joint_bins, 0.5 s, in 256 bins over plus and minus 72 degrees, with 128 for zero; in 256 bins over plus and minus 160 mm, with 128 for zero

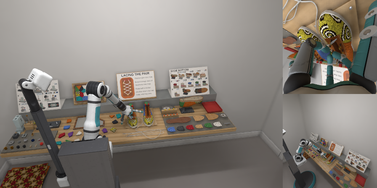R joints 22 21 121 -60 18 26, 549 -276 117, 32 -43 -85, 95 18 27, 13, tips 0 -14 133, 113 -37 129, 9 12 133, -8 12 133, -113 -37 129. Torso joints 693. Base. Camera -833 -279 1203, 85 -6 -53, -10 -99 -5

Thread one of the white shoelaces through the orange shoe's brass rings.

117 131 135 78 145 181 21 128 128 128 128 128 128 128 128 128 128 128 128 128 128 128 128 128 128 128
